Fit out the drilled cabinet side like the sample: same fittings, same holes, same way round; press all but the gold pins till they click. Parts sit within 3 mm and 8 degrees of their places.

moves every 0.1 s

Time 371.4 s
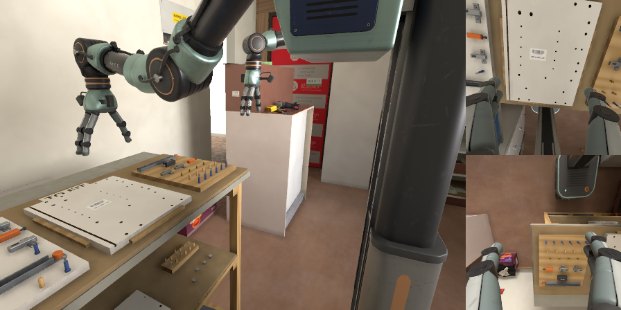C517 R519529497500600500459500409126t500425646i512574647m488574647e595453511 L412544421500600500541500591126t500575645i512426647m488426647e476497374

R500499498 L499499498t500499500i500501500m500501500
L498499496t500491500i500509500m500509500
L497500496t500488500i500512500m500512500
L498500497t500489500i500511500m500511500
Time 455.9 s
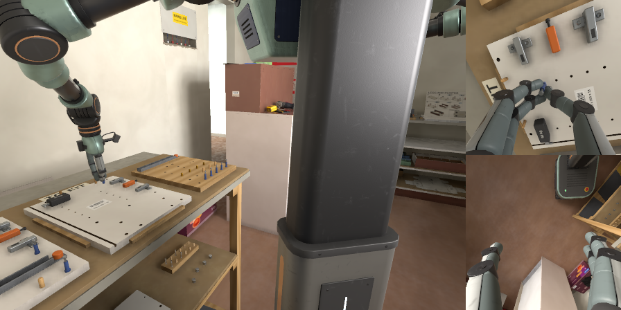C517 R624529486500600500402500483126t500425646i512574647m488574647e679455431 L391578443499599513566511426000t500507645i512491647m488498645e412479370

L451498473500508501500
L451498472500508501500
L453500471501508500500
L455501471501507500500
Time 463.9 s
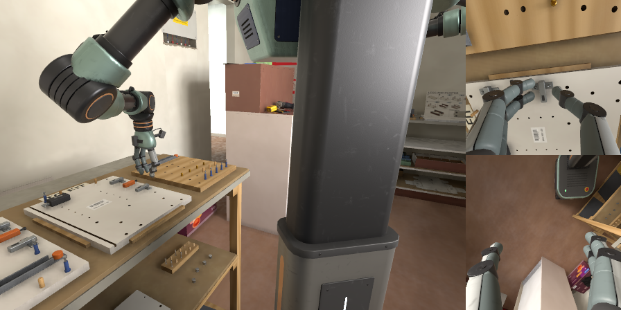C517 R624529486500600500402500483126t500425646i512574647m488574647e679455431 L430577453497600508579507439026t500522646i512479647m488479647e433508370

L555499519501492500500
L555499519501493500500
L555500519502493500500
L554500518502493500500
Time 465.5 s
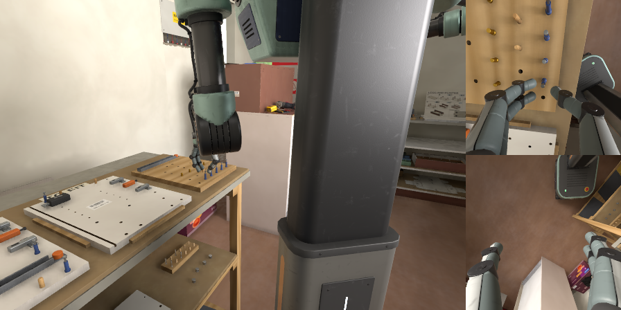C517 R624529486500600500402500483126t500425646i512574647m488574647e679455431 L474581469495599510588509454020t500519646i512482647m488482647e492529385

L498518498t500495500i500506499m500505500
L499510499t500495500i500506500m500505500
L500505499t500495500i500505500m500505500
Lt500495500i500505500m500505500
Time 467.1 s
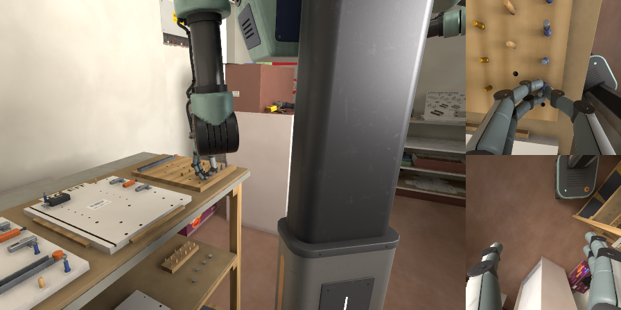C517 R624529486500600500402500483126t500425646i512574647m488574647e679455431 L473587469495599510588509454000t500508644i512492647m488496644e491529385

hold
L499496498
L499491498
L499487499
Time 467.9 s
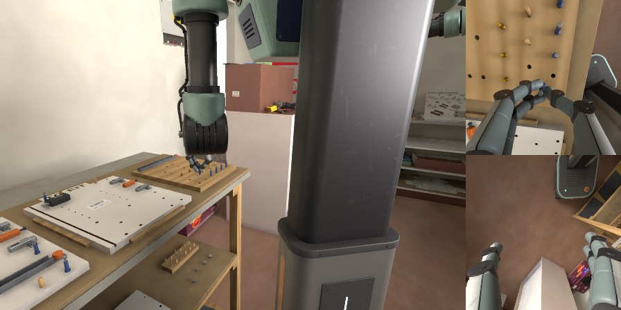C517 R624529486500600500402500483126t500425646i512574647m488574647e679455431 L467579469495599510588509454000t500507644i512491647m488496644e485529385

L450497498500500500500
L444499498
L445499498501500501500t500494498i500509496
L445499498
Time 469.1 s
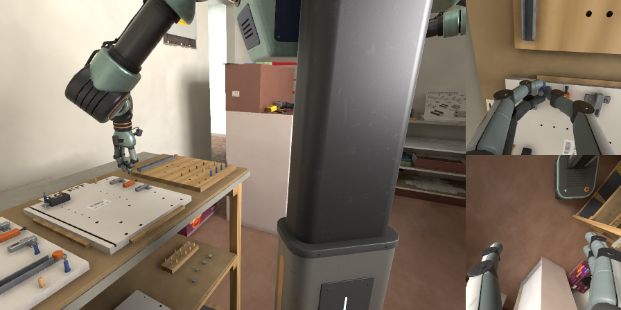C517 R624529486500600500402500483126t500425646i512574647m488574647e679455431 L400579469494599512588511454000t500507645i512492647m488496644e429508387

L449499498
L457500498
L465502498
L477503499
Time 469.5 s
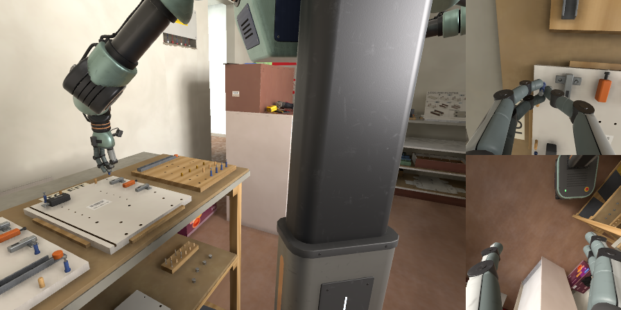C517 R623529486500600500402500483126t500425646i512574647m488574647e679455431 L383580468494599512588511454000t500507645i512492647m488496644e425504393

L486504499
hold
hold
L501499499
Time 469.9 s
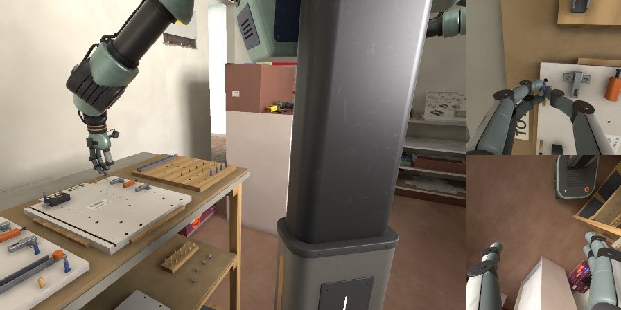C517 R624529486500600500402500483126t500425646i512574647m488574647e679455431 L380581468493599512588512454000t500507645i512492647m488496644e425504395

hold
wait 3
L501499500
hold
hold
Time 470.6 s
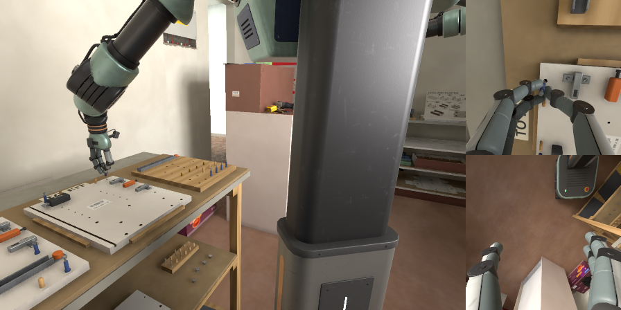C517 R624529486500600500402500483126t500425646i512574647m488574647e679455431 L381581469493599512588512454000t500507645i512492647m488496644e425504395

hold
L500500499500500499500
L500502499501500497500
L501503499502500497500
L501504499
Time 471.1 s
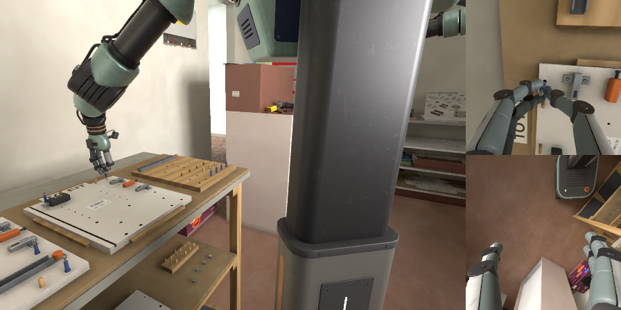C517 R624529486500600500402500483126t500425646i512574647m488574647e679455431 L381582469496599514589510455000t500507645i512492647m488496644e425504396

L500505498
L500505499
L500504499
L501504499
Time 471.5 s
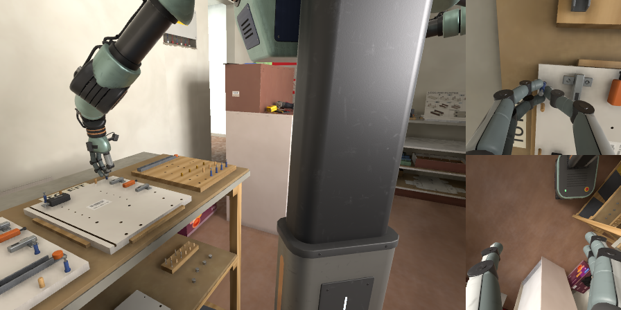C517 R624529486500600500402500483126t500425646i512574647m488574647e679455431 L381584469496599514589510455000t500507645i512492647m488496644e426505397

L500504499
L500505499t500495498i500510496
hold
L501501499
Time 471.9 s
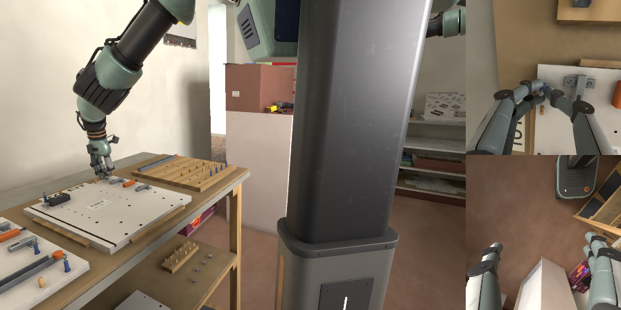C517 R624529486500600500402500483126t500425646i512574647m488574647e679455431 L381586469496599514589510455000t500508645i512492647m488496644e427505398

hold
hold
Lt500497499i500505498
Lt500500499i500501500m500499500
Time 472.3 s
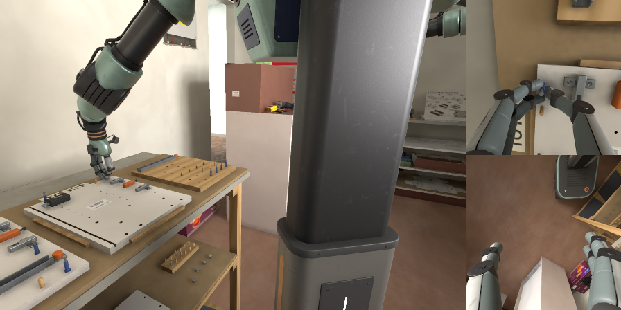C517 R624529486500600500402500483126t500425646i512574647m488574647e679455431 L381586469496599514589510455000t500508645i512492647m488496644e427506398

Lt500502500i500498500m500498500
Lt500503500i500497500m500497500
Lt500504500i500496499m500496500
Lt500506500i500494500m500493501
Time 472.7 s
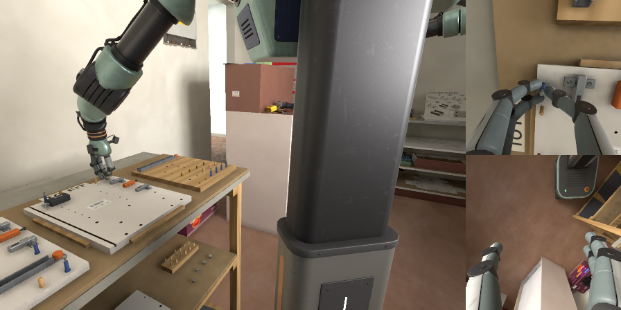C517 R624529486500600500402500483126t500425646i512574647m488574647e679455431 L381586469496599514589510455003t500511645i512489647m488494644e427506398

Lt500506500i500495500m500492502
Lm500493502
Lm500495501
Lm500497501
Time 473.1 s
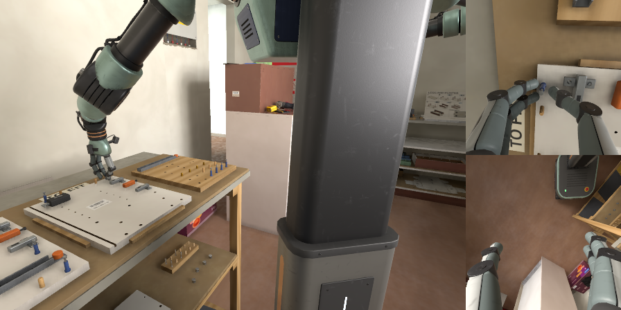C517 R624529486500600500402500483126t500425646i512574647m488574647e679455431 L381586469496599514589510455015t500517645i512484647m488486646e427506398

hold
L500498499
L499488500497500499500m500499500
L499472501493500498500
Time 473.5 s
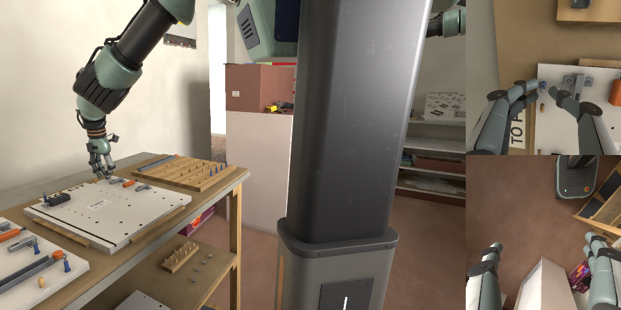C517 R623529486500600500402500483126t500425646i512574647m488574647e679455431 L381583469497599511589508454016t500517645i512484647m488484647e426505398

L495468505491500498500
L490483510491500498500
L490497510493500498500
L497506505
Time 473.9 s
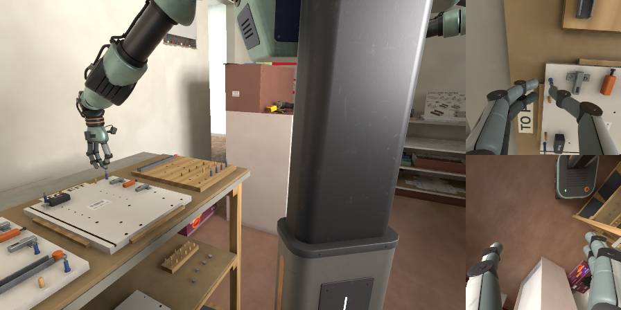C517 R624529486500600500402500483126t500425646i512574647m488574647e679455431 L377578472500600500589500454016t500517645i512484647m488484647e426502411

L500511498
L501515494
L501515493
L500515495t500502502
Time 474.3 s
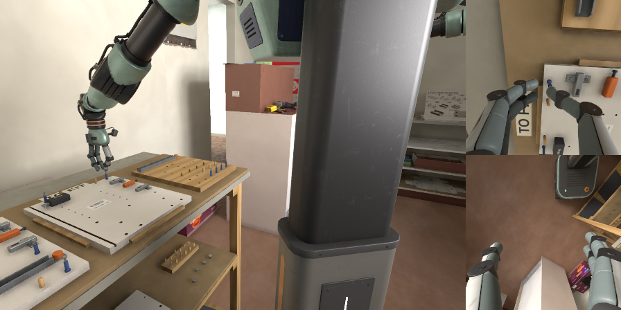C517 R625529485500600500402500483126t500425646i512574647m488574647e679455431 L378580472500600501589500454012t500513643i512484647m488484647e427501413

hold
Lt500507505
Lt500508505
L498509496500500500500t500510505i500498500m500499500
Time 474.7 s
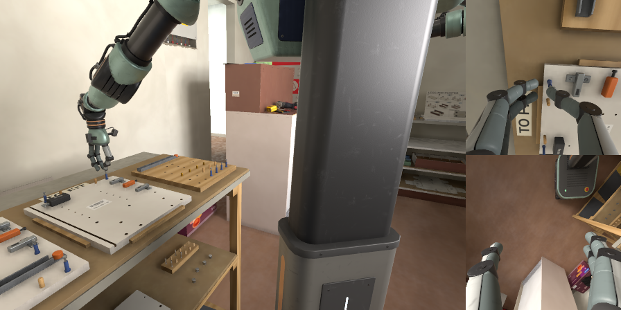C517 R625529486500600500402500483126t500425646i512574647m488574647e679455431 L378579472500600500589500454012t500513643i512484647m488484647e427501413

L498500496t500511505
L503493499t500511505i500499500
L513489505t500505502m500499500
L526487512501500501500t500498499
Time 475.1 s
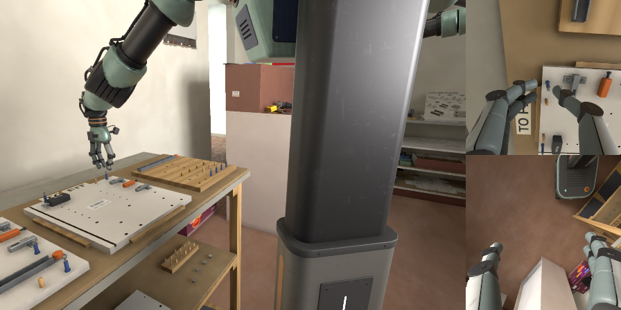C517 R623529486500600500402500483126t500425646i512574647m488574647e678455431 L381577473500600500589500454023t500523648i512483647m488483647e427503410

L539491518502500501500t500496498
L547494523502500501500t500496498
L548497525502500501500
L548498527502500501500
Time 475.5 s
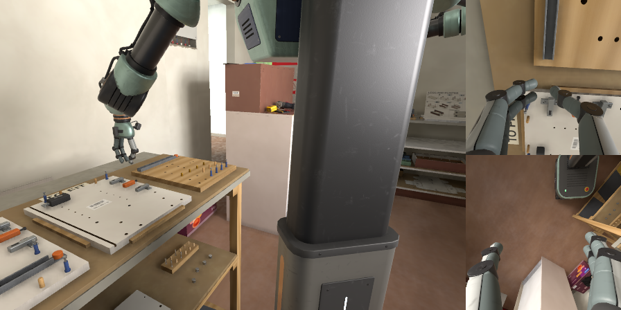C517 R624529486500600500402500483126t500425646i512574647m488574647e679455431 L400575483498600503589503454019t500519646i512483647m488483647e433509409

L546499525502500501500
L548498526503500501500
L548497525
L548496525502499501500
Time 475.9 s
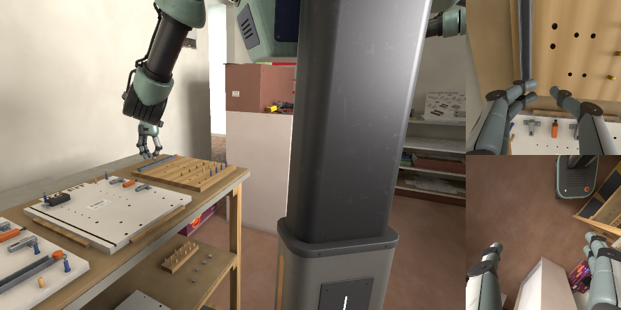C517 R623529486500600500402500483126t500425646i512574647m488574647e679455431 L417575492497600506589505454019t500519646i512483647m488483647e444515413

L548497526502499501500
L548497526503500501500
L545497524
L541498521502500500500
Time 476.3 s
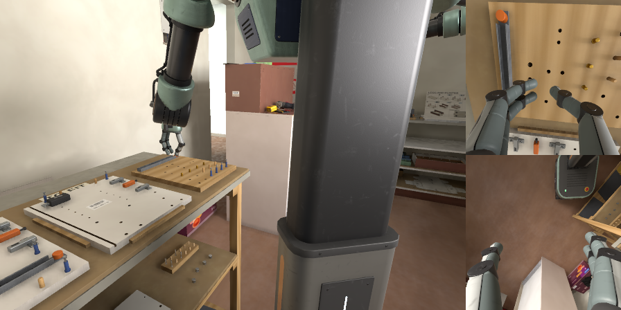C517 R624529486500600500402500483126t500425646i512574647m488574647e679455431 L439573505496600509589508455019t500519646i512483647m488483647e459519421

L534498518
L525500513
L517502508
L509502504
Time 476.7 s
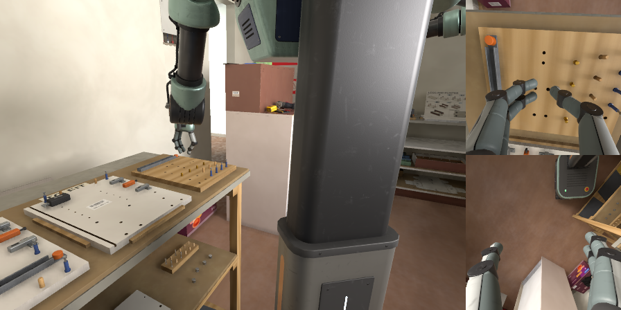C517 R624529486500600500402500483126t500425646i512574647m488574647e679455431 L449574510496599510589508455019t500519646i512483647m488483647e468519426

hold
hold
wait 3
L498500498
hold
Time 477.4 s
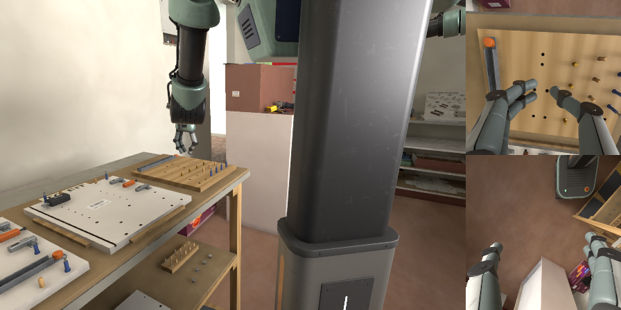C517 R624529486500600500402500483126t500425646i512574647m488574647e679455431 L450574510496599510589508455019t500519646i512483647m488483647e469519426

hold
hold
B498496500
B494484499
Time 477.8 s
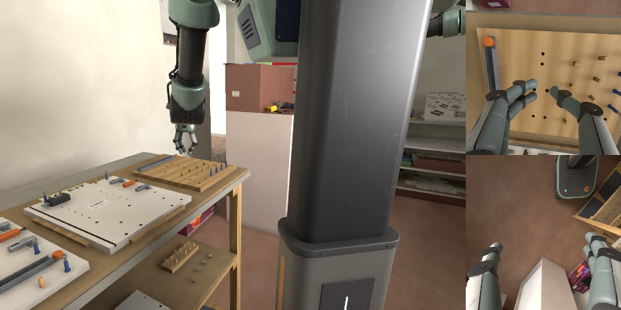C517 R624529486500600500402500483126t500425646i512574647m488574647e679455431 L450575510496599510589508455019t500519646i512483647m488483647e469519426

B489469499
B485456498
B482451498
B483455498
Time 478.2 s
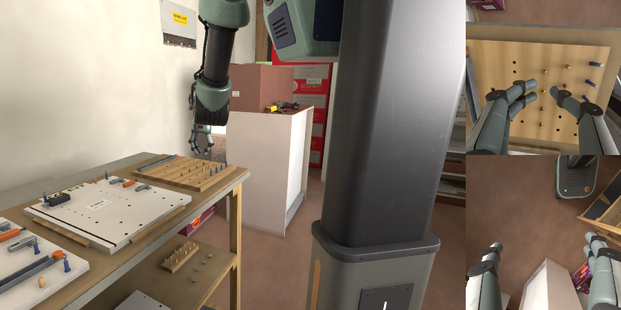C517 R644529482500600500401500483126t500425646i512574647m488574647e696455427 L470574507496599510589508454019t500519646i512483647m488483647e486520423

B488468499
B494484499
hold
hold
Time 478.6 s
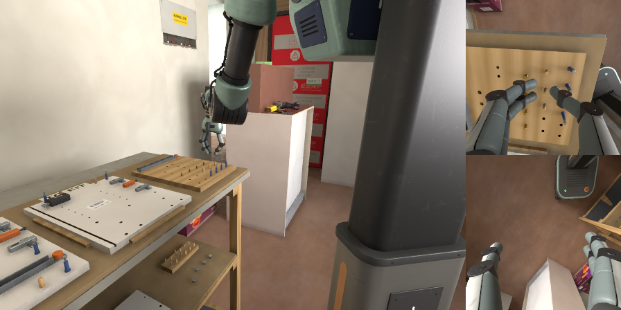C517 R651529480500600500401500483126t500425646i512574647m488574647e705455425 L477574506495599510588509454019t500519646i512483647m488483647e495519422

hold
hold
hold
hold
